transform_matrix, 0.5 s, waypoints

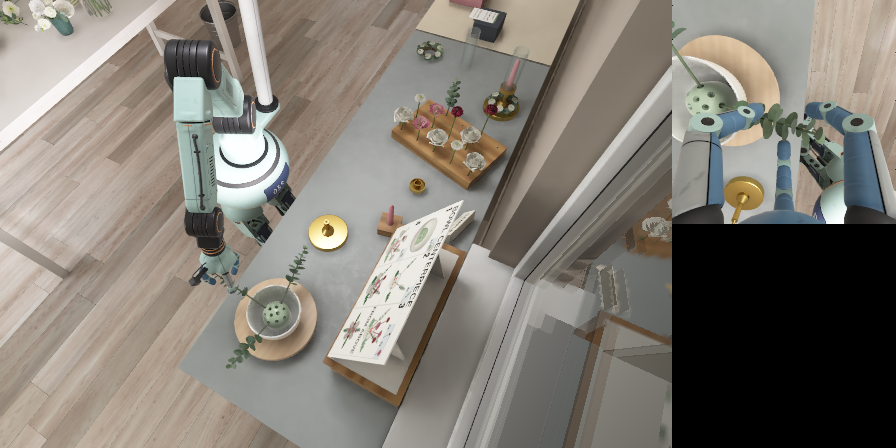R 209 -421 169, 4 -20 -98, -88 45 -13, 55, tips 0 -35 146, 31 18 147, -31 18 147. Base. Camera 760 -616 1236, -30 40 -87, 87 49 -7
matrix: -0.467 -0.883 0.039 0.209 -0.869 0.451 -0.203 -0.421 0.161 -0.129 -0.978 0.169; gripper: 0.055; thumb: 0.000 -0.035 0.146; index: 0.031 0.018 0.147; middle: -0.031 0.018 0.147
base: 0.000 0.000 0.000

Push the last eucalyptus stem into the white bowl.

matrix: -0.448 -0.893 0.032 0.189 -0.880 0.435 -0.189 -0.411 0.154 -0.113 -0.982 0.201; gripper: 0.058; thumb: 0.000 -0.038 0.146; index: 0.032 0.018 0.146; middle: -0.032 0.019 0.146
